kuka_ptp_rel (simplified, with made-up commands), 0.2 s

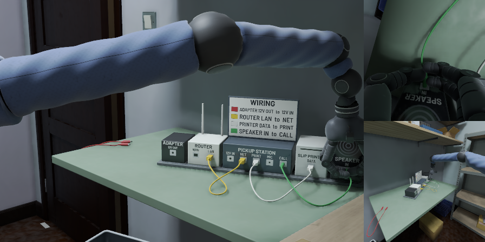R joints 107 33 -123 48 -73 24 -20, 1029 -531 40, 15 0 -99, -59 81 -9, 0, tips 0 -9 157, 15 6 159, -15 14 161. Torso joints 543. Base. Camera -67 -1240 474, 58 78 -22, 80 -60 0

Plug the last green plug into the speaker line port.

PTP_REL {A1 0.03, A2 0.02, A3 0.02, A4 0.07, A5 -0.01, A6 -0.04, A7 0.04}
GRIP(0.3)
